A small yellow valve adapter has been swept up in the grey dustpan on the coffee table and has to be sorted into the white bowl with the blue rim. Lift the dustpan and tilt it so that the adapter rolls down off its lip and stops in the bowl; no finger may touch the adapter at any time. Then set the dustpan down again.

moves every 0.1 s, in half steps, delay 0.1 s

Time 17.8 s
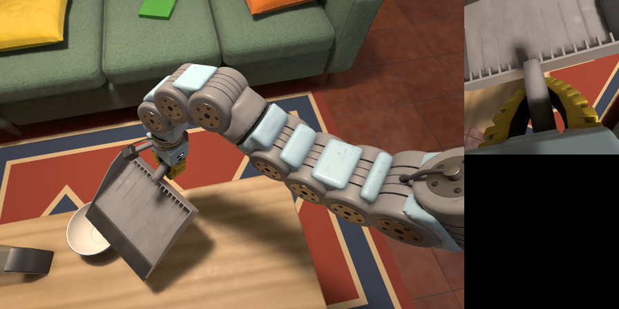C563 R459659319484597482423499564000e520603306

R529526478486468507500
R529526478484468507500
R527524480484468507500
R527524480484468507500
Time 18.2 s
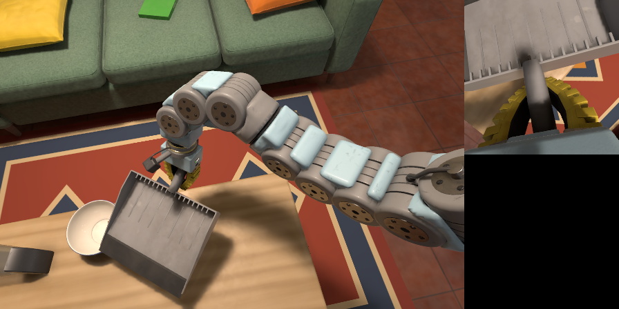C563 R466666314486594468409500542000e526607308

R527524478484468507500
R527526478486468505500
R526528474488468503500
R526528472490468501500
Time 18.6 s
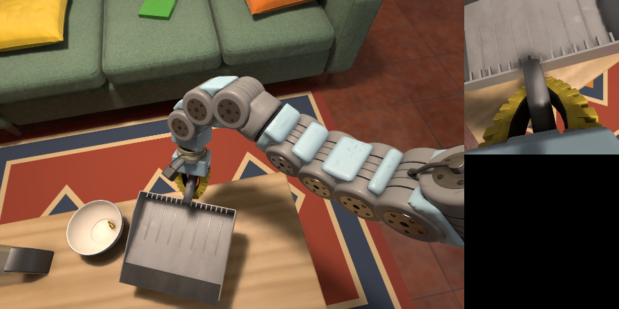C563 R472672309492589456402500518000e527610311

R526544472492468501500
R524564474494470500500
R517566481496478500500
R509562489498488500500
